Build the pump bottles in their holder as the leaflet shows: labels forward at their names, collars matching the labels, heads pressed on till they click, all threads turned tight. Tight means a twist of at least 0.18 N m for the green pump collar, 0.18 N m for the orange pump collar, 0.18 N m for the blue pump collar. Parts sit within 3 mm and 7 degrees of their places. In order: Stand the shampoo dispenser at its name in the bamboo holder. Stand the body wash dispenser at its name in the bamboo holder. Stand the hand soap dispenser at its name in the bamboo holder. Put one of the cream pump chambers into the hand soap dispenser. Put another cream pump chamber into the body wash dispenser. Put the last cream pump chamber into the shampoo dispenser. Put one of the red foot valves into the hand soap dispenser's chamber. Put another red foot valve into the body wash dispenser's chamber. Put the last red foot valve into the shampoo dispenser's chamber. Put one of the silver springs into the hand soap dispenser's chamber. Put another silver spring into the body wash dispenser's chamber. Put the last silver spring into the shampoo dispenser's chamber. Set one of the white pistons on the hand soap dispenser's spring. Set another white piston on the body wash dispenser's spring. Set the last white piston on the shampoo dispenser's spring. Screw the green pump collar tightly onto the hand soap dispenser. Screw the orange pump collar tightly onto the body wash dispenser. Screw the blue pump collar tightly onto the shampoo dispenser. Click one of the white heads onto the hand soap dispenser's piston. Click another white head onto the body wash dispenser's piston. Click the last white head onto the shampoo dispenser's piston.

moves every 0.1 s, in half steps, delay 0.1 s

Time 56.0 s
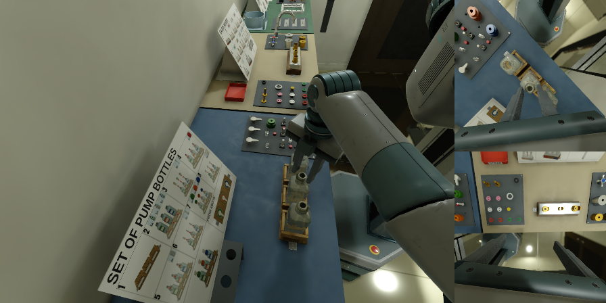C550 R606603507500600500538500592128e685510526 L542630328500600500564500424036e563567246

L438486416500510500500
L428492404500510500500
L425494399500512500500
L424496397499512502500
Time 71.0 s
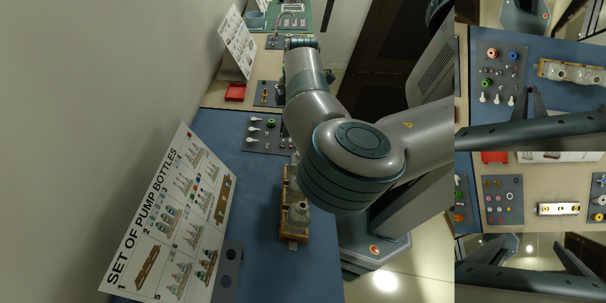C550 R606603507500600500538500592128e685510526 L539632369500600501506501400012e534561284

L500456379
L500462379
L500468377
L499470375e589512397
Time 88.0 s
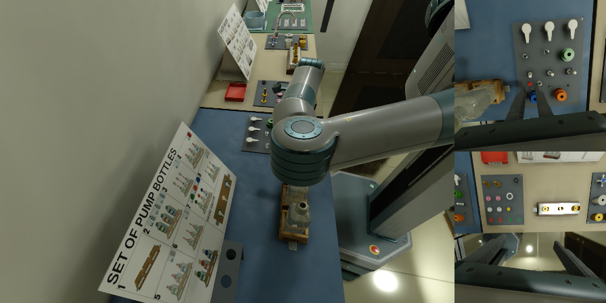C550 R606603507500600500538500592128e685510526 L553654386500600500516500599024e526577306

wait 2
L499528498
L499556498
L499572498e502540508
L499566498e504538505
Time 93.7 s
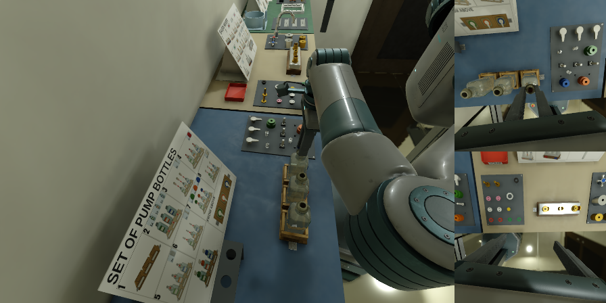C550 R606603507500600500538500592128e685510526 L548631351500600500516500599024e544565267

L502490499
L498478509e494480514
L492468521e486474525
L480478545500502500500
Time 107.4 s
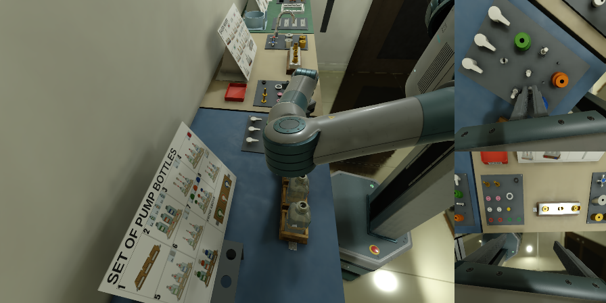C550 R606603507500600500538500592128e685510526 L554666394500600500586500551012e525584316

L501458498
L500428487500498500500e497452484
Re492496500 L496404472500496500500e501432468
L494394450500496500500
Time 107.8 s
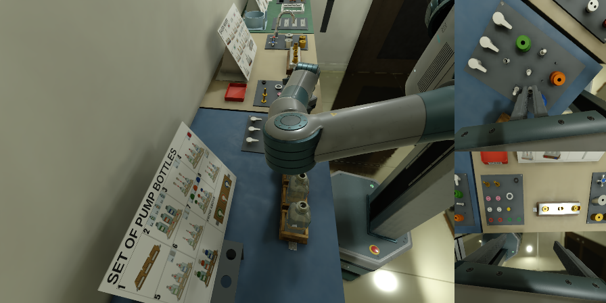C550 R606603507500600500538500592128e685510526 L554660394500600500586500551012e525580315

L492396429500496500500
L487402412499494498500
L487408404499494498500
L485416398498494499500
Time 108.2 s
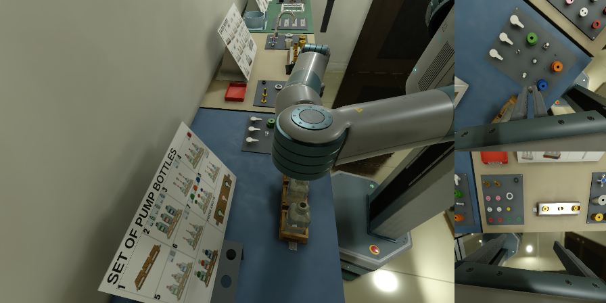C550 R606603507500600500538500592128e685510526 L552640381500600501584500554012e529566297

L484422394498494501500
L484428388498494501500e557466381
L483436384500492500500e568476376
L482446380e575490378
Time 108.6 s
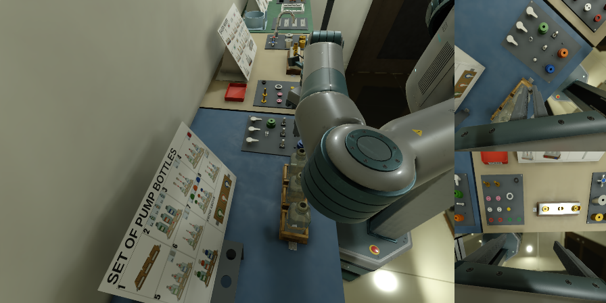C550 R606603507500600500538500592128e685510526 L549628365500600501582500557012e535561281

L481456376498494499500e580502381
L481462378498494499500e583508390
L483470384498494499500e582512403
L487484404
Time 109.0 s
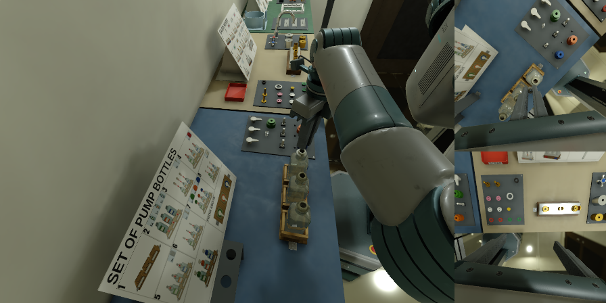C550 R606603507500600500538500592128e685510526 L545619341500600501580499560012e554561255

L489506428498498501500
L493518456498498501500
L496516478
L500508494
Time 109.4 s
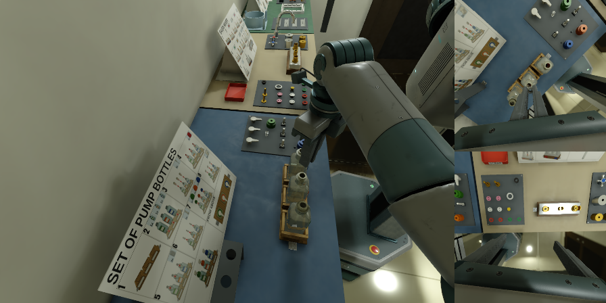C550 R606603507500600500538500592128e685510526 L543619329500600500579500561012e561564247

hold
hold
hold
hold
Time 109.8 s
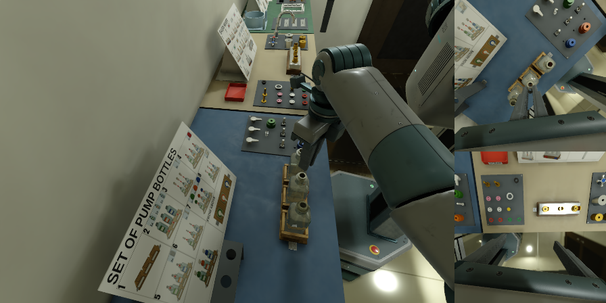C550 R606603507500600500538500592128e685510526 L543620329500600500579500562012e561564247

hold
hold
hold
L502498501
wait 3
L504522499
L503542497
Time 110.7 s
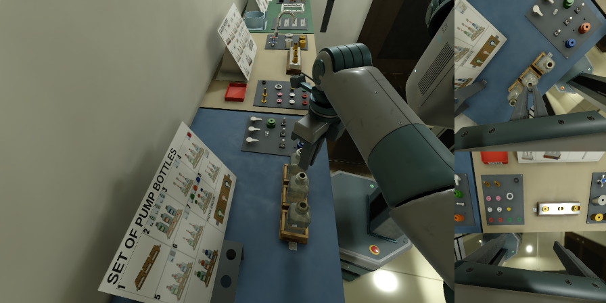C550 R606603507500600500538500592128e685510526 L543620329500600500579500562012e561564247

L503552497
L502544499
L502534499
L502526499
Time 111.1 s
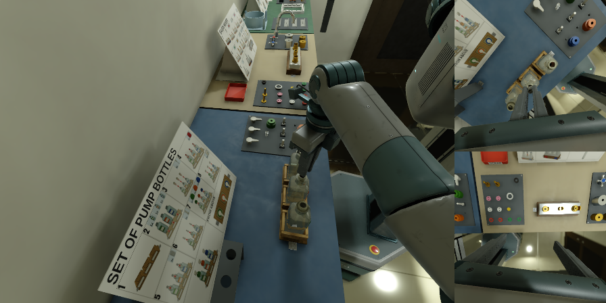C550 R606603507500600500538500592128e685510526 L543628329500600500579500562012e562567247

L502516499
hold
hold
hold
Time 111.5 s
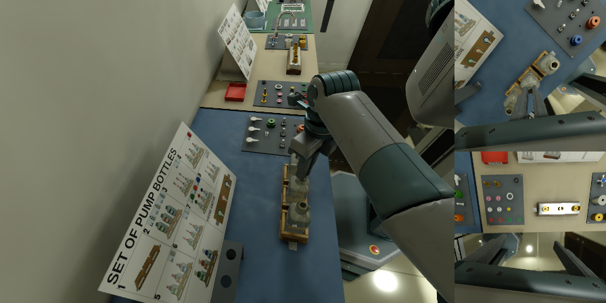C550 R606603507500600500538500592128e685510526 L543632329500600500579500562012e562568247

L502498499500500500512
hold
hold
hold
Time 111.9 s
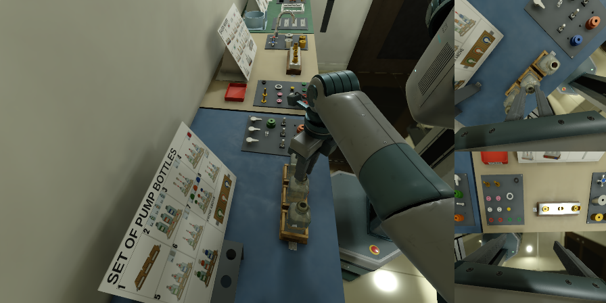C550 R606603507500600500538500592128e685510526 L543631329500600500579500562024e562568247

hold
L502496499
L502490501
L501478510
L498466523
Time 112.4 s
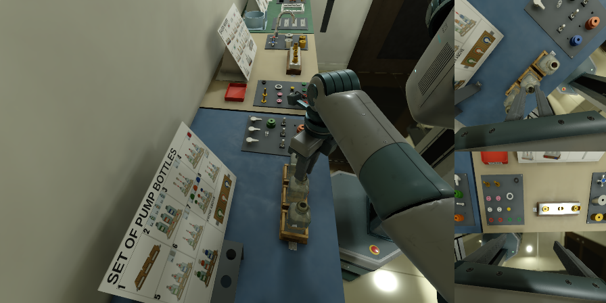C550 R606603507500600500538500592128e685510526 L543631329500600500579500562024e562568247

L494470552501496502500
L492482579500492500500e431478570
L488498603500490500500e415476596
L486506617500488500500e412478611
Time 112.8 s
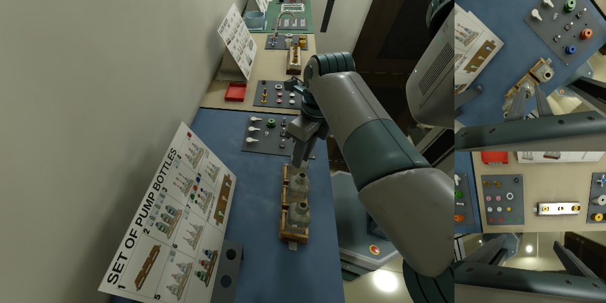C550 R606603507500600500538500592128e685510526 L542626339500600500577500564024e555565253

L486514623501486502500
L486522623501484502500
L487530620501484502500
L487538618502484499500
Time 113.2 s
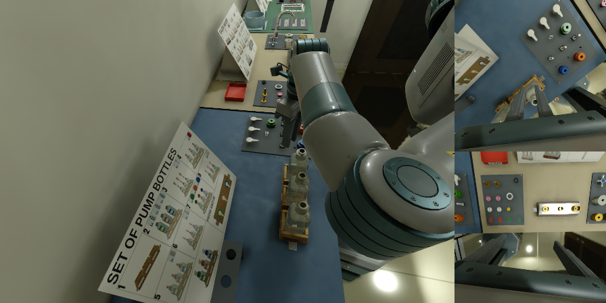C550 R606603507500600500538500592128e685510526 L539630361500600499571501570024e539562274

L486546617502484499500e449514617
L485552613502484501500e457520617
L485554613502484501500
L486554610502486501500
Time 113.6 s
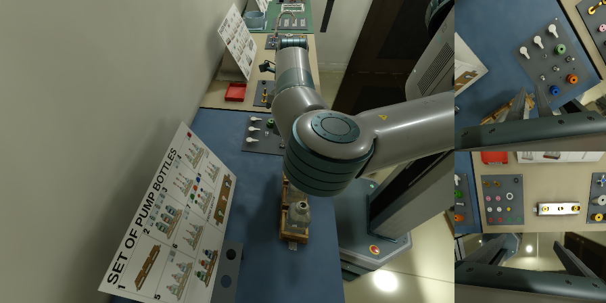C550 R606603507500600500538500592128e685510526 L536638382500600499564500577024e530565295

L488556608502486501500
L487556600501488502500
L490554580502490501500
L492550557502494501500
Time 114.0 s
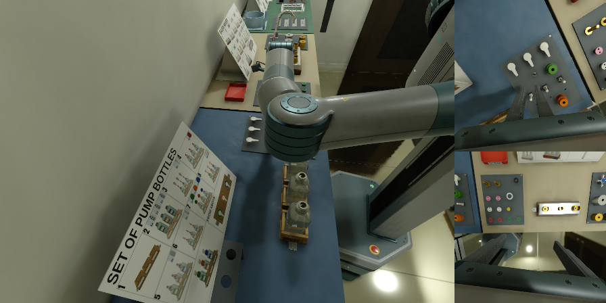C550 R606603507500600500538500592128e685510526 L534648401501600499557501582024e525571315

L496534528
L496518509
hold
hold
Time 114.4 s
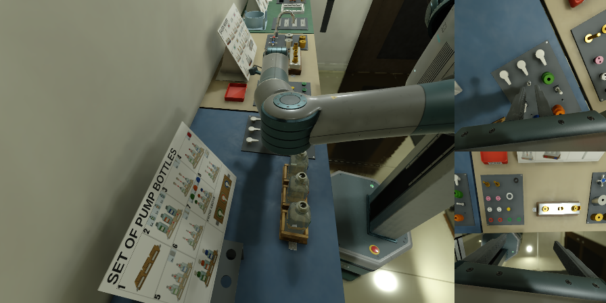C550 R606603507500600500538500592128e685510526 L533654406500600500556500583024e524575322

L501500498
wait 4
L501498496
hold
L501498496
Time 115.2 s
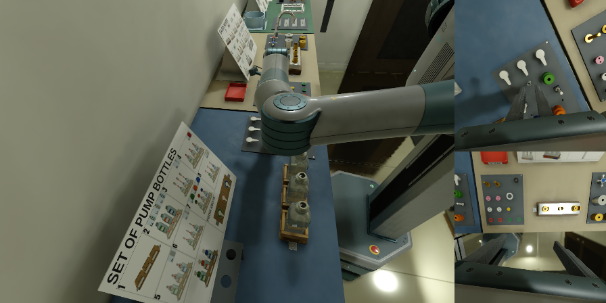C550 R606603507500600500538500592128e685510526 L533654406500600500556500583024e524576322

hold
hold
L497524497
L493550498
L493566496
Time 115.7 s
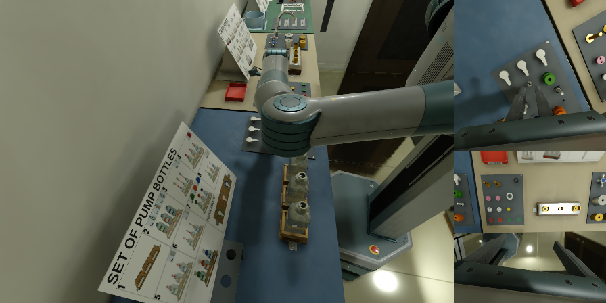C550 R606603507500600500538500592128e685510526 L532656406500600500556500583024e524576322

L495560497e502530506
L499540498
L501520498
hold
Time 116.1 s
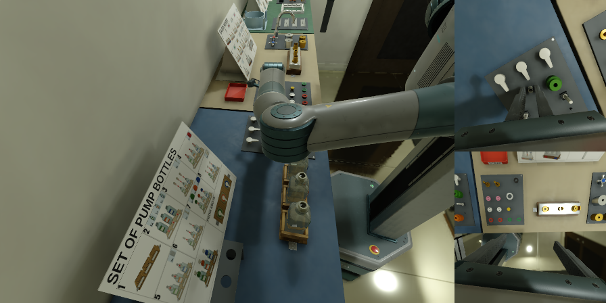C550 R606603507500600500538500592128e685510526 L531666406500600500556500583024e525582323

hold
hold
L501498498500500500476
hold
hold
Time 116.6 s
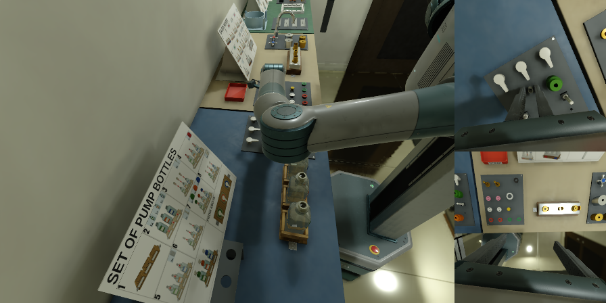C550 R606603507500600500538500592128e685510526 L531666406500600500556500583012e525582323

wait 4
L500496500
L501490498
L501468496
L504444491
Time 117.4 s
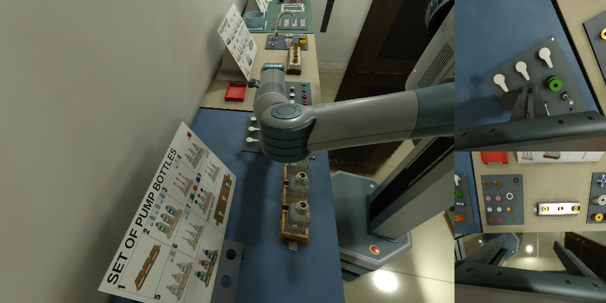C550 R606603507500600500538500592128e685510526 L531666406500600500556500583012e525582323

L510420470
L519408444
L527408419
L530414404
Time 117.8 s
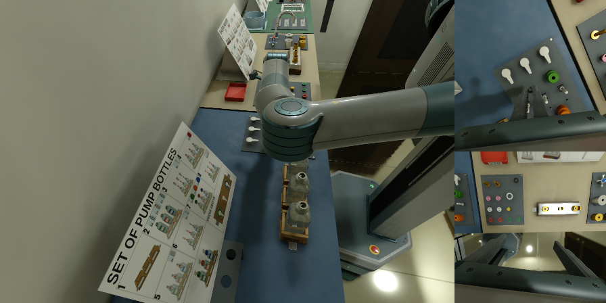C550 R606604507500600500538500592128e685510526 L533654402500600500556500583012e525575317

L534420396
L536422394
L535424392e532454397
L535424392
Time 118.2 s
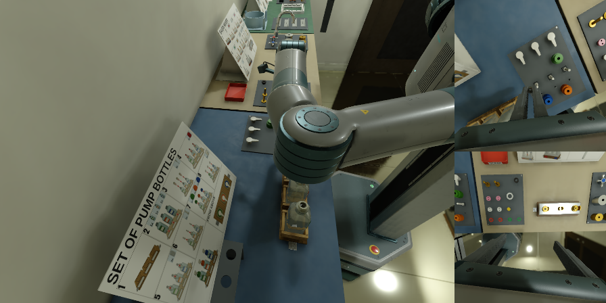C550 R606603507500600500538500592128e685510526 L539638382499600501556500583012e529565295

L536424394
L534424394
L534428401
L529438408
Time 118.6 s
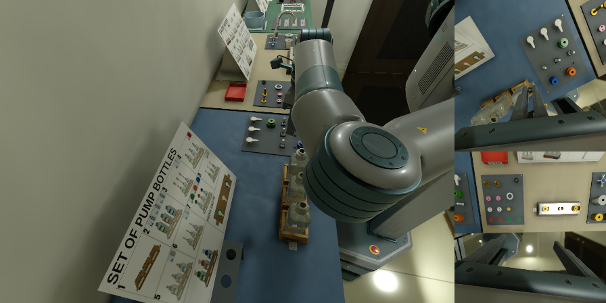C550 R606603507500600500538500592128e685510526 L544624364499600501556500583012e538559277

L525466428
L518492447
L512506469
L504506486
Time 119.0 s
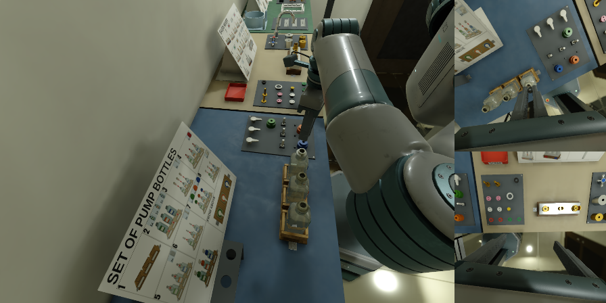C550 R606603507500600500538500592128e685510526 L548619352500600500556500583012e544559267

hold
hold
hold
hold
hold
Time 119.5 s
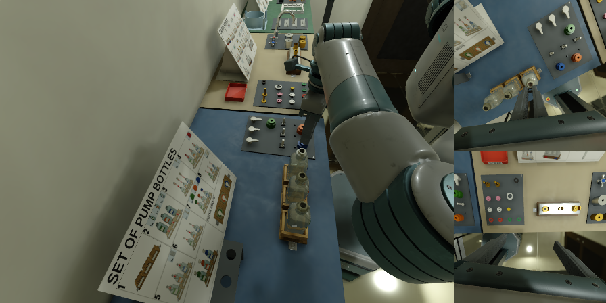C550 R606603507500600500538500592128e685510526 L548620351500600500556500583012e544559267

L502500501
hold
hold
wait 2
L502520499
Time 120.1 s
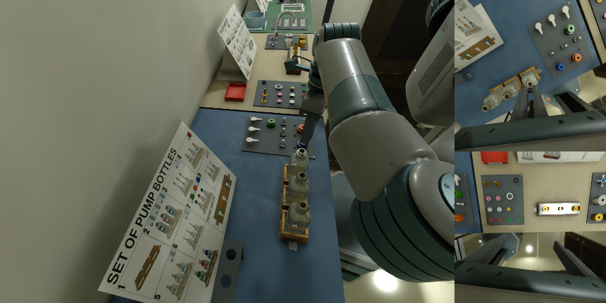C550 R606603507500600500538500592128e685510526 L549620351500600500556500583012e544559267

L502542499e498518499
L502552499e497520503
L502544499
L502534499
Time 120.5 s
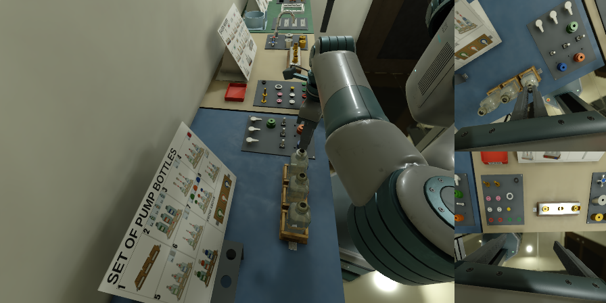C550 R606603507500600500538500592128e685510526 L548627352500600500556500583012e544561267

L502526499
L502516499
hold
hold
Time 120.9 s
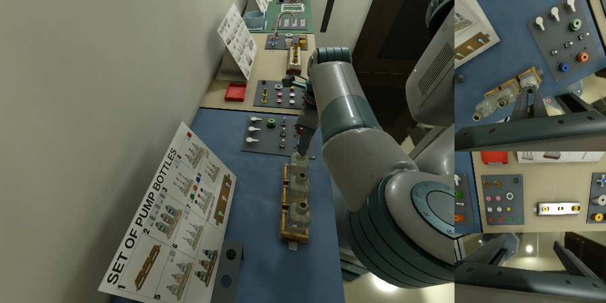C550 R606603507500600500538500592128e685510526 L549631352500600500556500583012e544564267

hold
L502498499500500500512
hold
hold
hold
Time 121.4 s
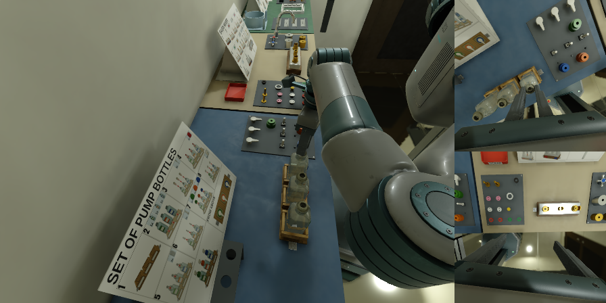C550 R606603507500600500538500592128e685510526 L549631352500600500556500583024e544564267

hold
L501496498
L502490499
L500478508
L500470521500498500500
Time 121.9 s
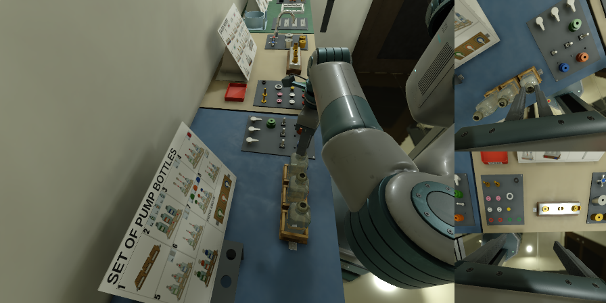C550 R606603507500600500538500592128e685510526 L549631352500600500556500583024e544564267

L496476545500494500500
L495494568500488500500
L494524585501484502500e450498592
L494550593501480502500
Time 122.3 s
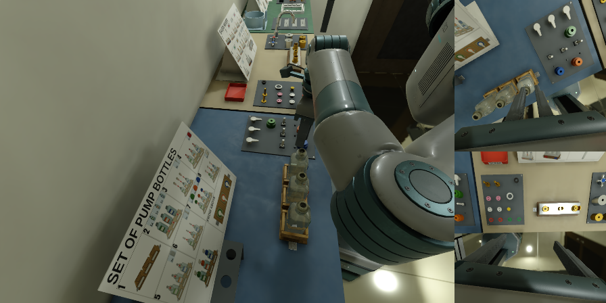C550 R606603507500600500538500592128e685510526 L548627358500600500553500585024e539562274

L493570592500476500500
L495582589502474499500
L495590583502474501500
L495594576502476501500
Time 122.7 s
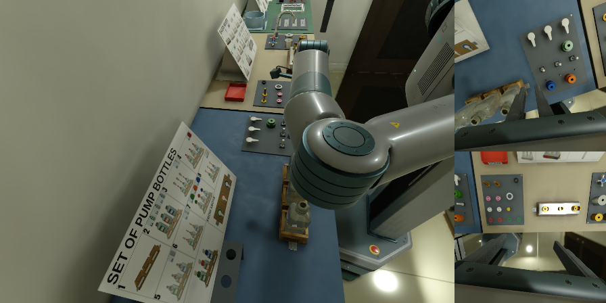C550 R606603507500600500538500592128e685510526 L546638375500600499541501591024e531565292

L496594564502480501500e481556570
L496592551502484501500
L498580530
L500564513
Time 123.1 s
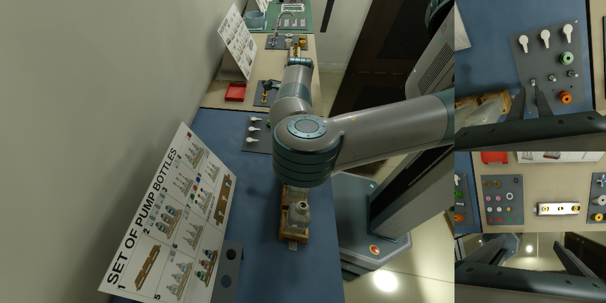C550 R606603507500600500538500592128e685510526 L545655387500600499528500596024e527575305

L501540502
hold
hold
L501500498500498500500
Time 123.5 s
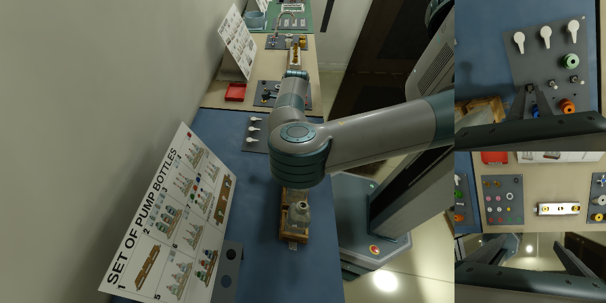C550 R606603507500600500538500592128e685510526 L545664389500600500527500596024e526581308

hold
hold
hold
L501498498500500500476
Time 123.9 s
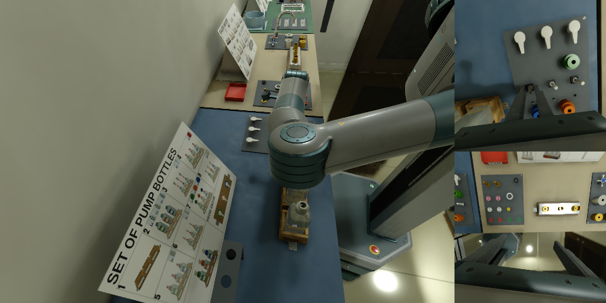C550 R606603507500600500538500592128e685510526 L545664389500600500526500597024e526581308

hold
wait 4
L502498499
L502494499
L501482498
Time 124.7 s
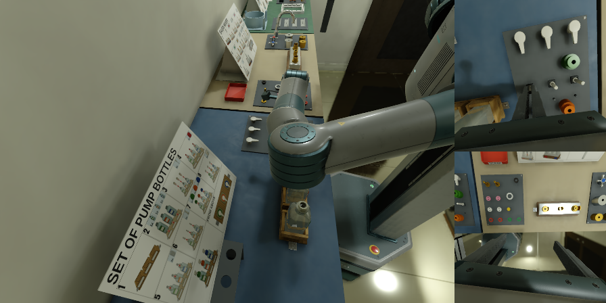C550 R606603507500600500538500592128e685510526 L545664389500600500526500597007e526581308

L501460496
L500434485
L498412471
L499400452e512436447
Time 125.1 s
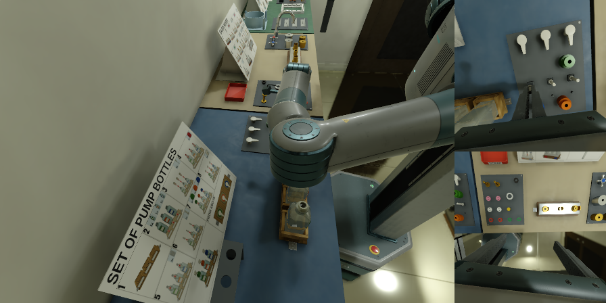C550 R606603507500600500538500592128e685510526 L545656388500600500526500597007e526578306

L496396437
L495398426
L495404420
L496408414
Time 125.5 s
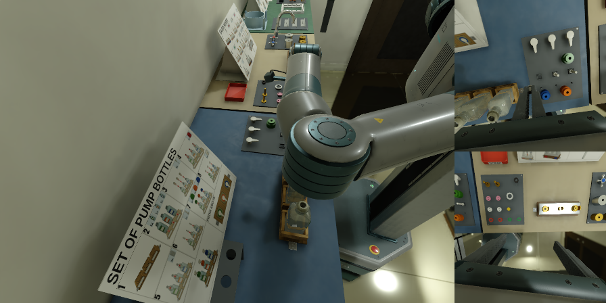C550 R606603507500600500538500592128e685510526 L544636375500600501526500597007e531565291

L494414408
L494426400e553468401
L491440392
L491456384
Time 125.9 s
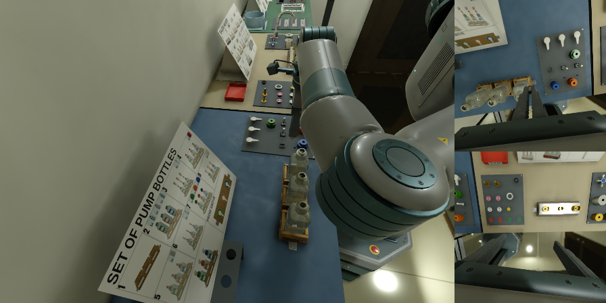C550 R606603507500600500538500592128e685510526 L543624361500600501526500597007e537560278

L492468379
L491474378
L491478378
L491480378
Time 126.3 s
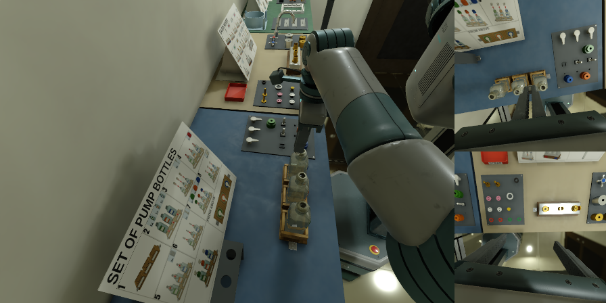C550 R606603507500600500538500592128e685510526 L541618340500600501526499597007e551561258

L491480378
L493482381
L493484390
L495494410
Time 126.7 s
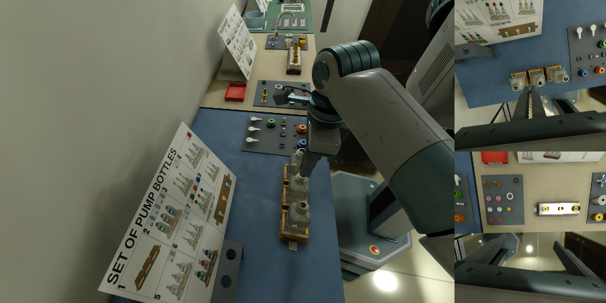C550 R606603507500600500538500592128e685510526 L539615318500600501526499597007e567565242

L496512435
L497520461
L501518481
hold
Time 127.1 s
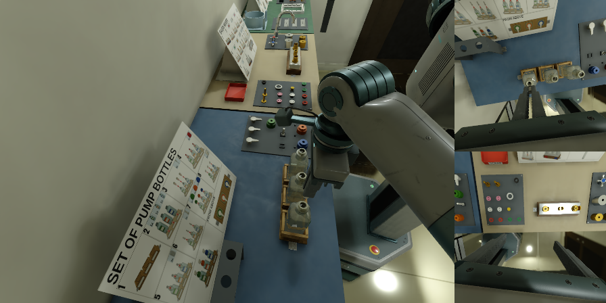C550 R606603507500600500538500592128e685510526 L538617307500600500526500597007e578569235

hold
hold
L504520501
L504540501
L504548499
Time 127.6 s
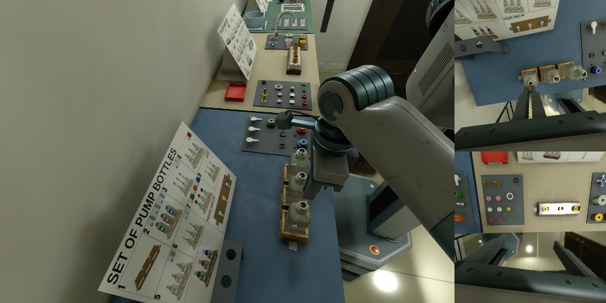C550 R606603507500600500538500592128e685510526 L538618307500600500526500597007e579569235

L502542499
L502532499
L502526501
L502516501
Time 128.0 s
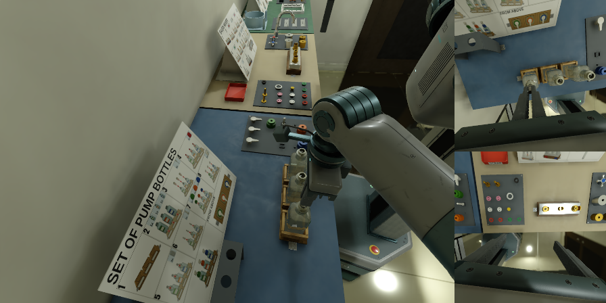C550 R606603507500600500538500592128e685510526 L538627307500600500526500597007e580571234

L502506499
hold
hold
L502498499500502500517
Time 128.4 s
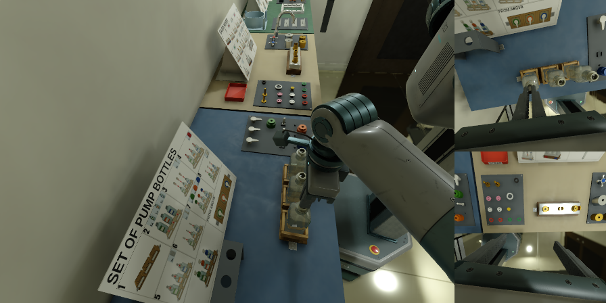C550 R606603507500600500538500592128e685510526 L538628307500600500526500597007e580571234

hold
hold
L502498501
L502496501
L502494501
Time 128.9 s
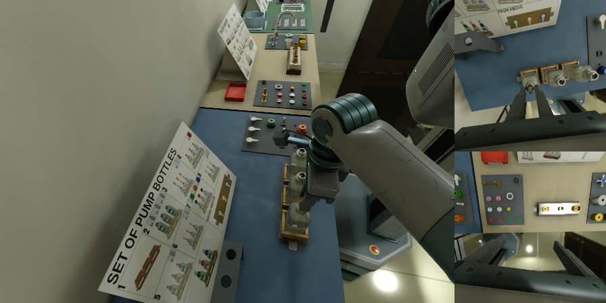C550 R606603507500600500538500592128e685510526 L538628307500600500527500596024e580571234

L502482501
L503462503
L505450517
L505454540
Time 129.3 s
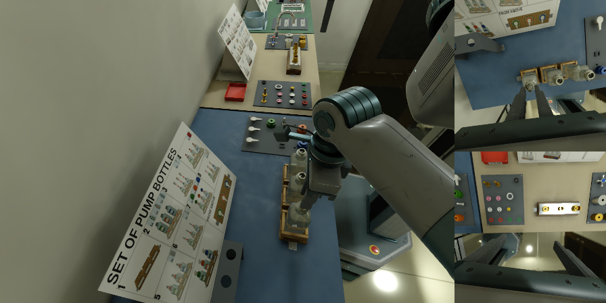C550 R606603507500600500538500592128e685510526 L538625307500600500527500596024e580570234

L509470568e439476541
L511490597e417472558
L513504617e404468572
L516514627e397474584
